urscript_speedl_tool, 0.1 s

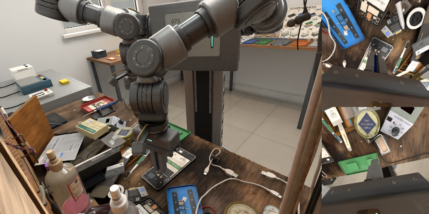R -108 333 635, 0 100 0, -68 0 73, 0. L -45 382 382, 0 100 0, -84 0 55, 8. Base. Camera 425, -5 47 88, 99 11 0

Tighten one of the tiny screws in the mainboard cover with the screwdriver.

speedl(in_tool([0.000, 0.000, 0.000, 0.00, 0.00, 0.00]), a=5) # right
rq_move(255) # right
speedl(in_tool([0.000, 0.000, 0.000, 0.01, 0.00, 2.09]), a=5) # left
rq_move(255) # left
set_base([0.000, 0.000, 0.00])
